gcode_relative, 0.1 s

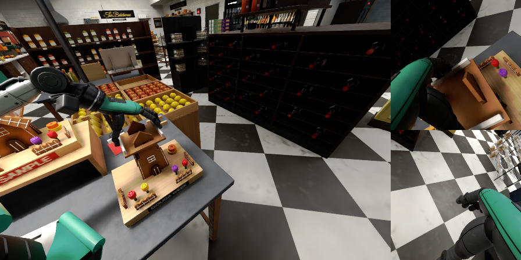R 278 -487 293, 1 0 -100, 78 -62 1, 96, tips 15 -12 123, 21 106 124, 4 106 125, -13 107 122, -28 104 102. L 363 347 195, 2 -2 -100, -86 51 -3, 96, tips 15 20 118, 21 -113 120, 4 -111 123, -12 -111 119, -28 -104 103. Base. Head 25 30. Camera 156 38 450, 70 37 -62, 42 -91 -7

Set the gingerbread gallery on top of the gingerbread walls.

T2 G91 G1 X0.2 Y0.0 Z-2.5
